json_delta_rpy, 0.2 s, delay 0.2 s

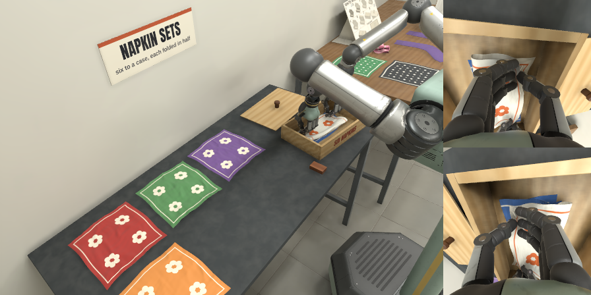R 550 -115 51, 18 0 -98, -98 0 -18, 0, tips 0 -9 144, 23 6 146, 0 8 146, -23 6 145. L 551 70 49, 18 -1 -98, 98 1 18, 0, tips 0 8 144, 23 -6 146, 0 -10 146, -23 -6 145. Base. Camera -154 1029 934, 63 -44 -64, -63 -77 -9

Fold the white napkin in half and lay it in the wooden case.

{"left": {"grip": 0.16, "thumb": {"thumb_x": 0.0, "thumb_y": 7.0, "thumb_z": 0.0}}}
